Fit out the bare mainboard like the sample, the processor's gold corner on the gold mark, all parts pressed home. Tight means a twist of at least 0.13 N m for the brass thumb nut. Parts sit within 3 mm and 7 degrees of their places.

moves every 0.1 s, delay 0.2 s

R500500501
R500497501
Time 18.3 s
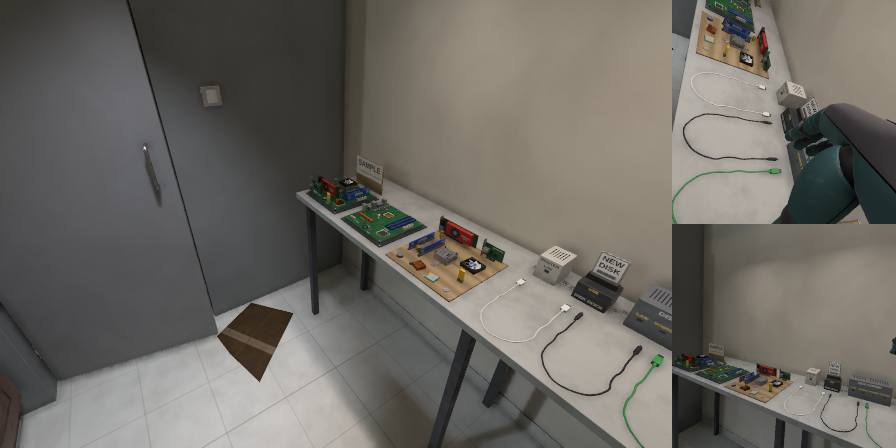C531 R668599330500600500502500600093t515490622i521603619m504605623r487605619l472601598e651561294

R499491501e500491500
R499483501e499483500
R500477502e500477500
R500475501e500475500
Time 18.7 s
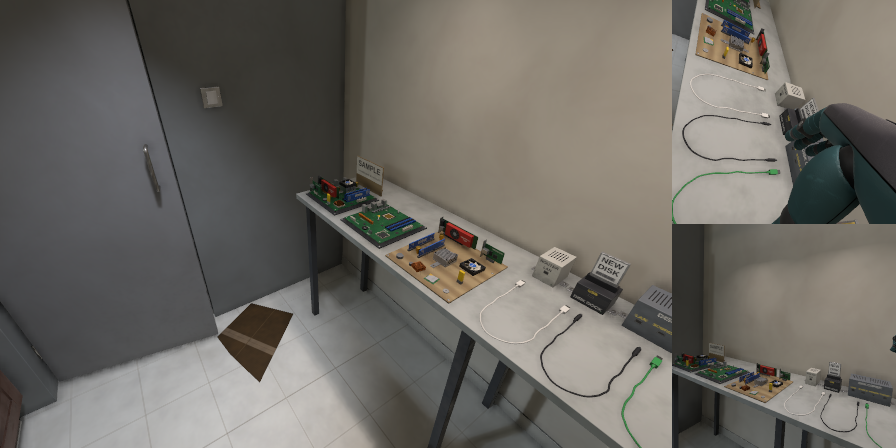C531 R666595328500600500502500600093t515490622i521603619m504605623r487605619l472601598e649559292

R499477501e500477500
R499479501e500479500
R499479501e500479500
R500483501e500482500
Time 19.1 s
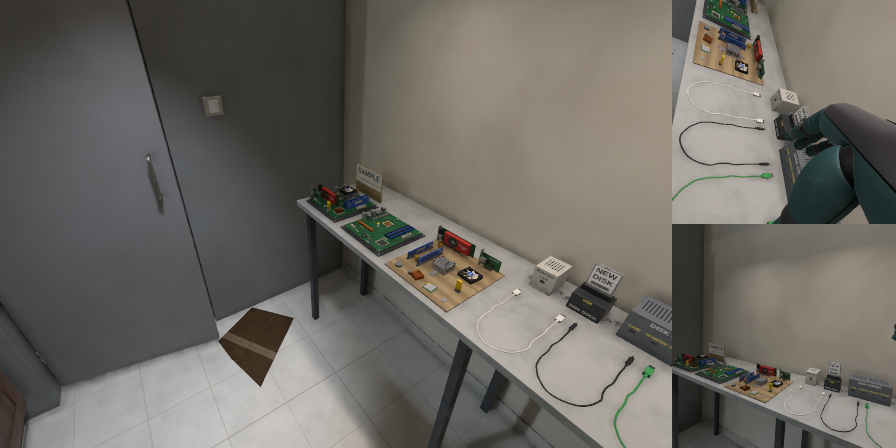C532 R669591333500600500502500600093t515490622i521603619m504605623r487605619l472601598e652554296

R500491501
hold
hold
hold
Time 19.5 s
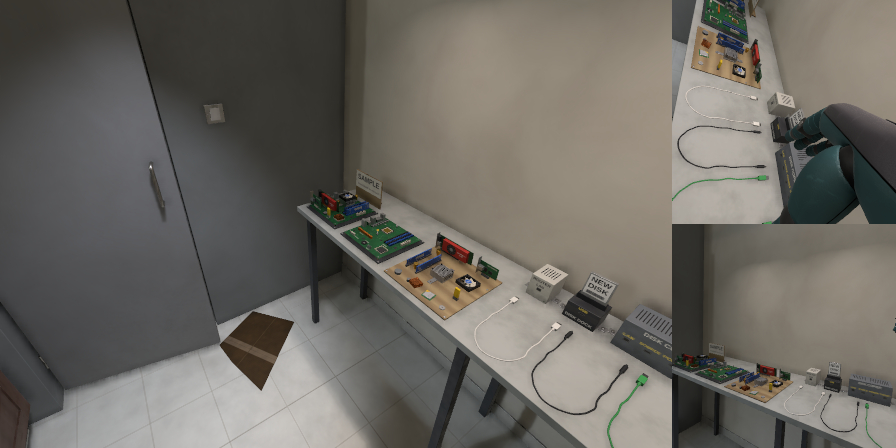C531 R663600326500600500501500600093t515490622i521603619m504605623r487605619l472602598e646561290

hold
hold
B502503498
B504507495
B506512492
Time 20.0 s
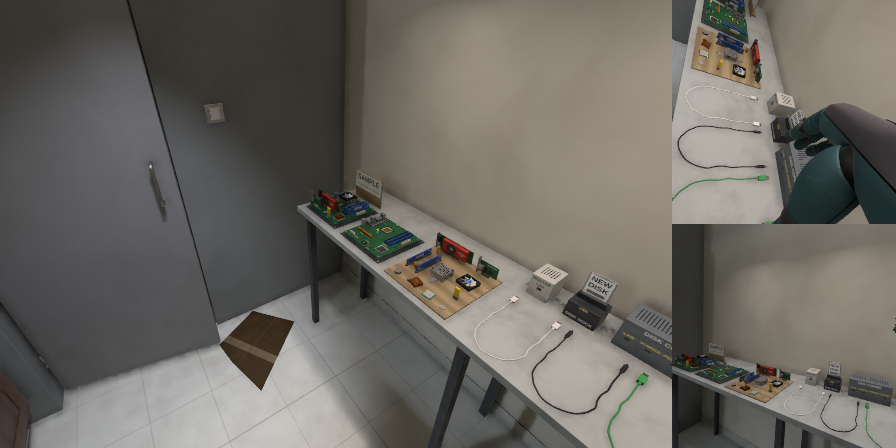C531 R663599326500600500502500600093t515490622i521603619m504605623r487605619l472601598e645561290

B509517489
B512522485
B515526482
B517530480
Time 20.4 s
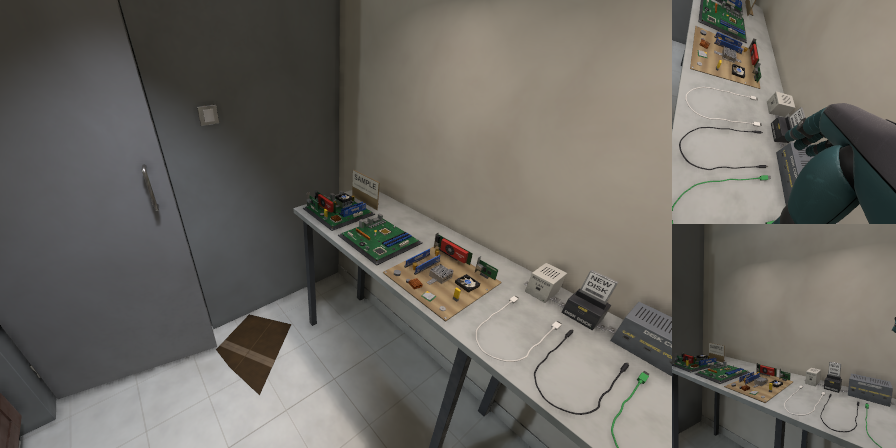C531 R664598332500600500502500600093t515490622i521603619m504605623r487605619l472602598e648560296

B520535477
B522539474
B524542471
B526545469
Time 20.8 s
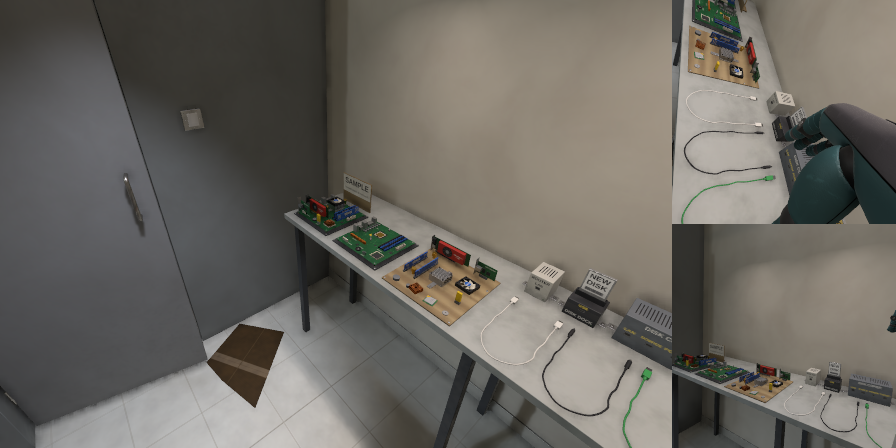C532 R667599331500600500503500600093t515490622i521603619m504605623r487605619l472601598e649561294

B529549467
B530552465
B531554463
B533556462
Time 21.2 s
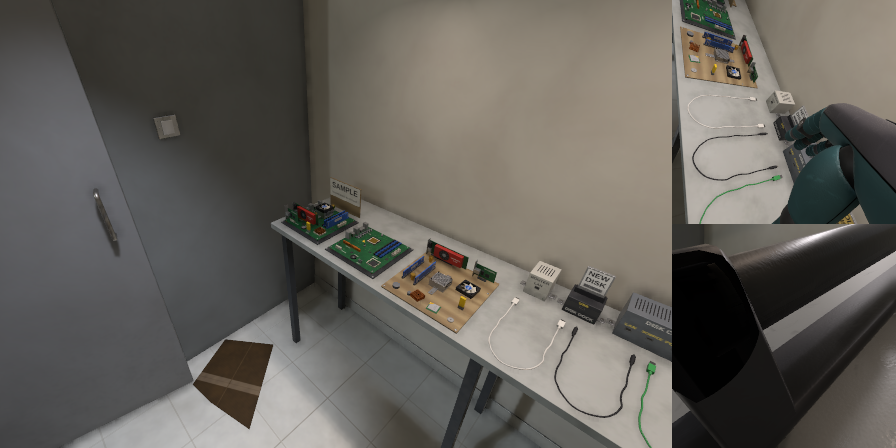C531 R665599334500600500504500600093t515490622i521603619m504605623r487605619l472602598e649561298

B534558461
B535560459
B536561458
B537562458
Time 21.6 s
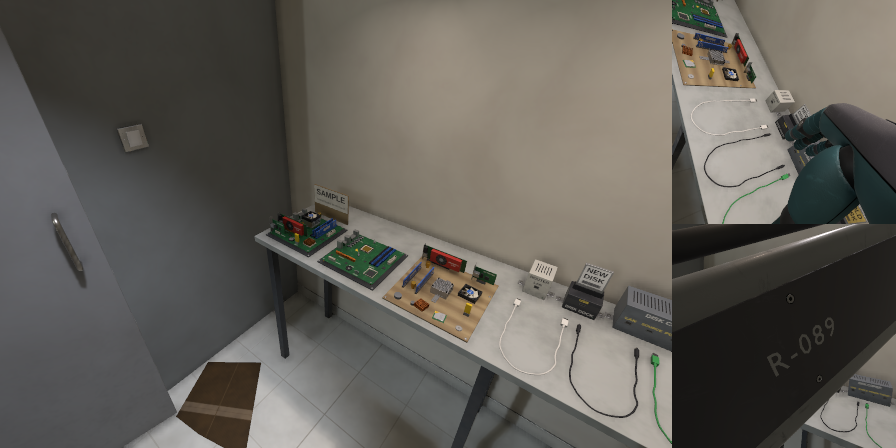C532 R662599332500600500505500600093t515490622i521603619m504605623r487605619l472602598e643561296

B537562458
B537562457
B536562458
B536562458
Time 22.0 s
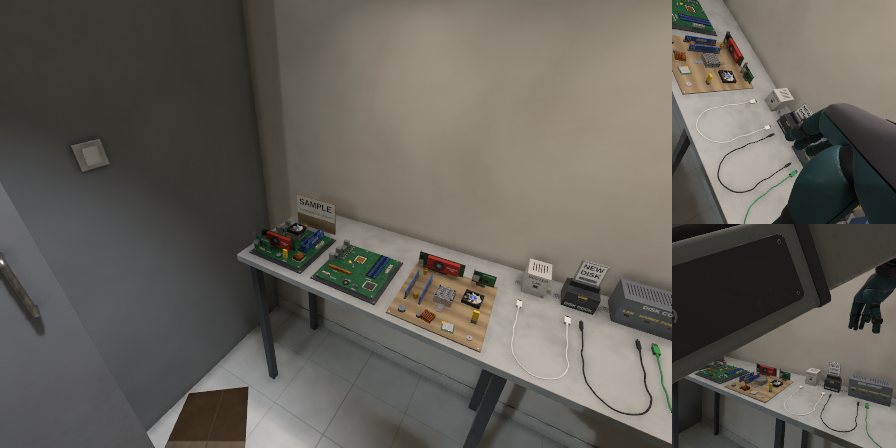C531 R664599330500600500503500600093t515490622i521603619m504605623r487605619l472602598e647561294

B536561458
R500500502 B536560459
B534558461
B533556462
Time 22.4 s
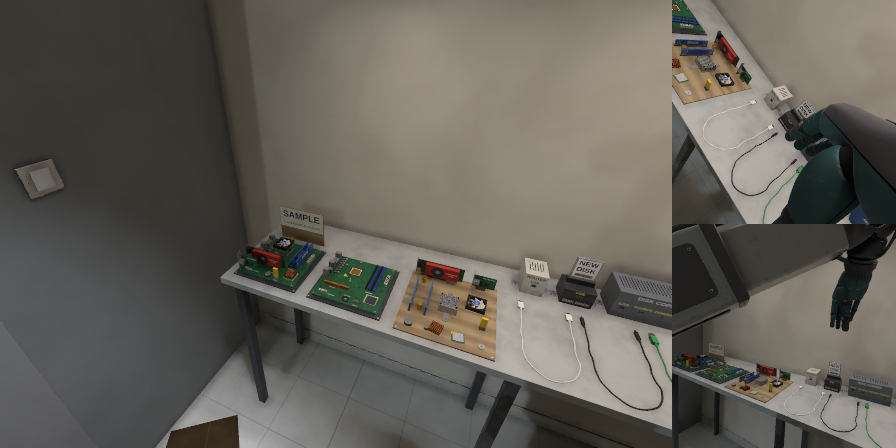C531 R664595328500600500507500600093t515490622i521603619m504605623r487605619l472602598e647557292

B531553464
B529550466
B528548467
B526545469
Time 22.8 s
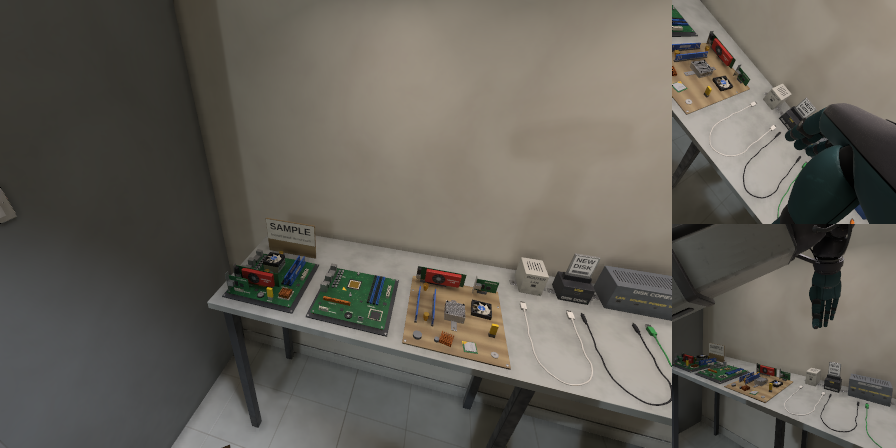C531 R667600334500600500505500600093t515490622i521603619m504605623r487605619l472602598e649562298

B524541472
B521537475
B519533477
B517529480
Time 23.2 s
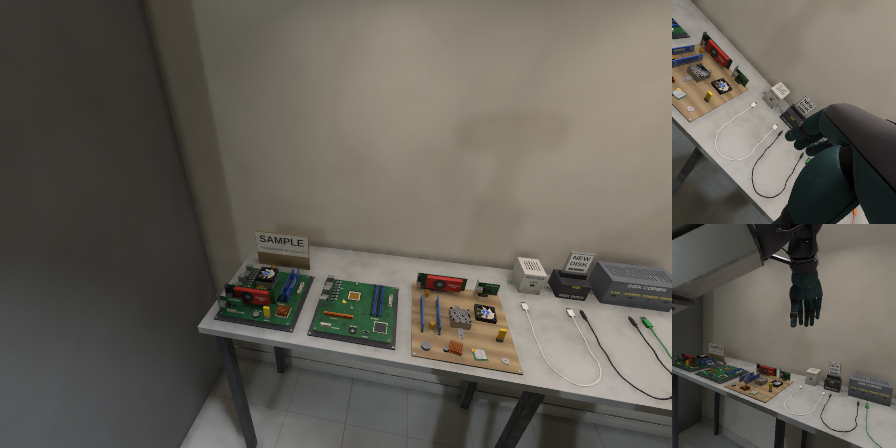C531 R666600331500600500503500600093t515490622i521603619m504605623r487605619l472602598e648562295

B514525483
B511521486
B509516489
B506511493
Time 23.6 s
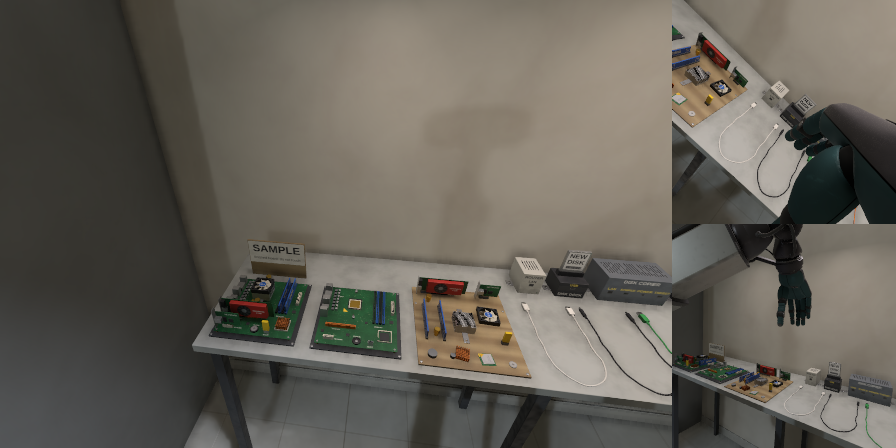C531 R665597326500600500503500600093t515490622i521603619m504605623r487605619l472602598e648559289

B503506496
hold
hold
hold
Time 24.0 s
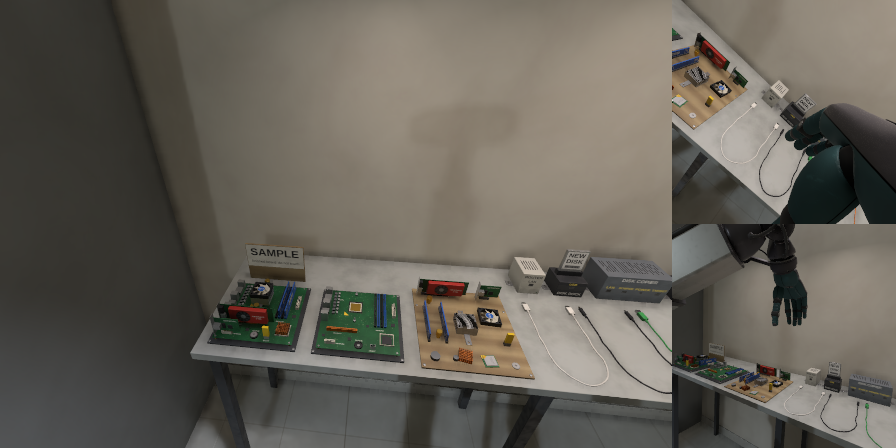C531 R669599332500600500501500600093t515490622i521603619m504605623r487605619l472602598e653561295

hold
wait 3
Ri499500500m500497500
Ri498500500m500484501r500487503l500496502
Ri496500500m500454490r500461499l501477507
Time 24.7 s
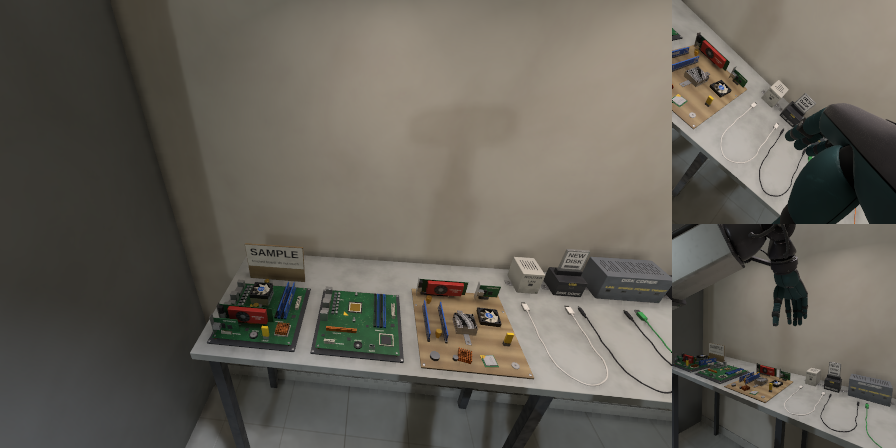C531 R669599332500600500501500600093t515490622i521603619m504605623r487605619l472602598e652561296

Ri495500500m501443474r502437478l506450499
Rm503453465r503445462l509442479
Rm502476474r503468462l507459471
Rr501489477l505480473
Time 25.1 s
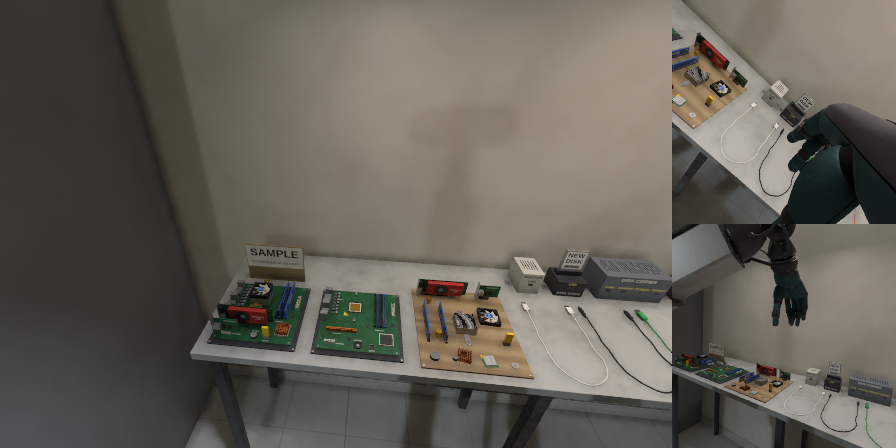C531 R669599332500600500501500600069t515490622i516603619m505545601r489543602l477552599e652561296

Rm500497495r501497491
Rt500501500i500499500m500499498r501499496l502497493
R498499503t500505500i500496501
R496500505t500508500i500493502
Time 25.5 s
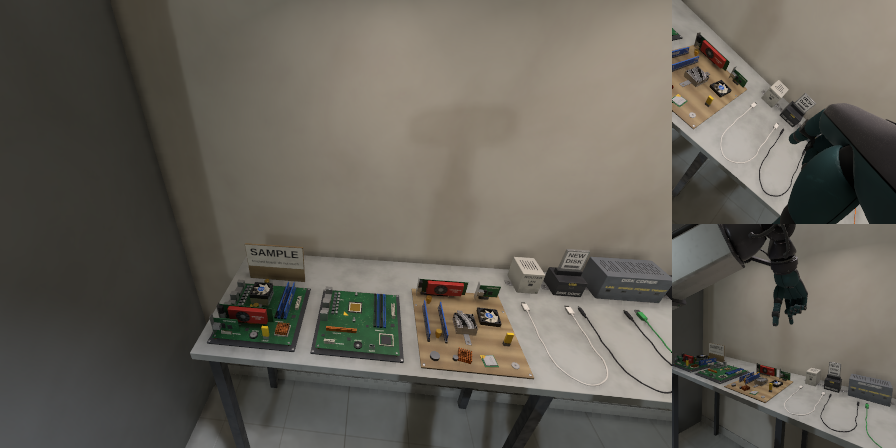C531 R669599332500600500501500600064t515490622i515603619m506536587r491532579l481532572e652561296

R489508511t500510500i500491503
R482518519t500510499i500491502
R475527525500499500500t500510494i500490495
R472533529t500511488i500490489
